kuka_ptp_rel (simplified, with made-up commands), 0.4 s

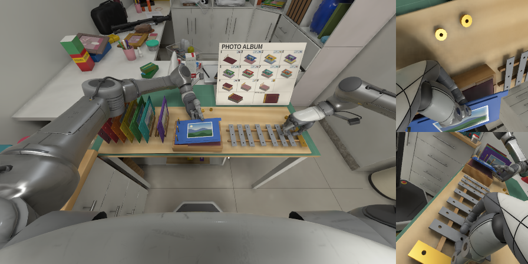R joints 28 84 -37 102 127 -72 -74, 470 -430 24, -12 9 -99, 2 100 8, 5, tips 17 35 122, 18 66 123, 7 47 74, -11 44 65. L joints 72 26 -85 52 -45 97 -127, 521 -19 76, -93 -37 1, -2 6 100, 0, tips 17 -43 134, 18 -58 135, 7 -48 68, -11 -47 60. Torso joints 622. Base. Head 0 55. Camera 128 -2 541, 57 0 -82, 0 -100 0

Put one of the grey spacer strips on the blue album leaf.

R: PTP_REL {A1 3.42, A2 3.95, A3 0.36, A4 2.28, A5 3.88, A6 -1.43, A7 2.41}
R: GRIP(0.0)
L: PTP_REL {A1 0.78, A2 0.15, A3 -1.66, A4 -0.29, A5 1.38, A6 -0.26, A7 -0.82}
L: SET_thumb({thumb_x -4.0, thumb_y 24.1, thumb_z 10.1})
L: SET_index({index_x -4.4, index_y -23.7, index_z 11.3})
SET_torso({t1 1.0})
